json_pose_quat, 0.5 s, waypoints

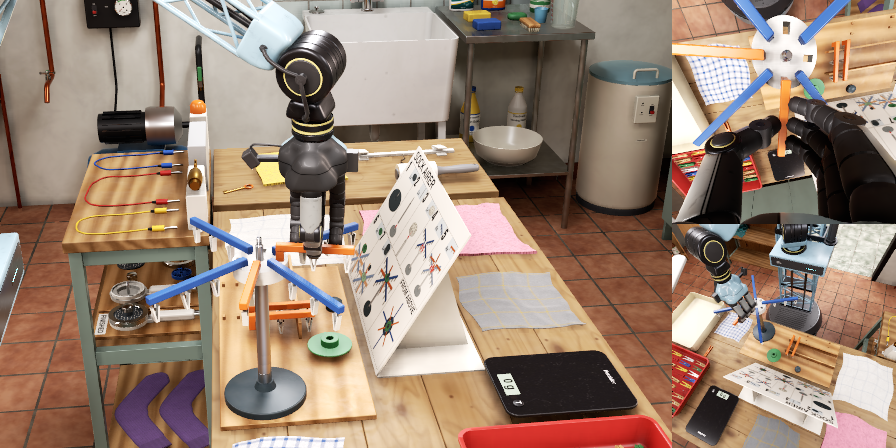R 658 -30 1101, 2 10 -99, 24 97 10, 6, tips 0 -16 175, 30 14 178, 0 13 178, -30 13 178. Camera 499 -1281 1714, 14 90 -42, 99 -15 0
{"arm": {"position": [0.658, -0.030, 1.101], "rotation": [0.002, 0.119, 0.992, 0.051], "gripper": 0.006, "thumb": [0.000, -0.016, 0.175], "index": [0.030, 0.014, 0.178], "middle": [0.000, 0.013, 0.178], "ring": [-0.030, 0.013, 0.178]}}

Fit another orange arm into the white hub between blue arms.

{"arm": {"position": [0.658, -0.030, 1.094], "rotation": [0.003, 0.119, 0.992, 0.051], "gripper": 0.000, "thumb": [0.000, 0.006, 0.165], "index": [0.030, 0.002, 0.173], "middle": [0.000, 0.001, 0.173], "ring": [-0.030, 0.001, 0.173]}}
